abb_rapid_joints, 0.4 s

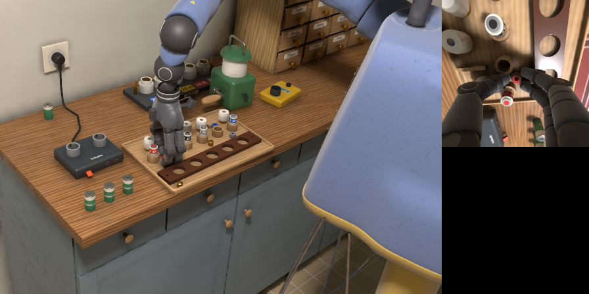R joints 110 0 -109 111 -65 12 45, 560 192 888, 0 0 -100, -91 42 0, 19, tips 0 -22 176, 15 20 178, -15 20 178. Torso joints 628. Camera -201 1221 1817, 41 -71 -57, -83 -55 9
MoveAbsJ [109.9,0.4,-109.2,111.5,-65.2,11.6,44.9], vmax, fine, tool0;
g_MoveTo 19.3;
Set_thumb [0.0,-21.6,176.4];
Set_index [15.2,20.1,178.1];
Set_middle [-15.2,20.3,177.9];
Set_torso [628.1];

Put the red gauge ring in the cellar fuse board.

g_MoveTo 0.0;
Set_thumb [0.0,-14.6,176.6];
Set_index [15.2,12.0,178.2];
Set_middle [-15.2,12.8,177.9];
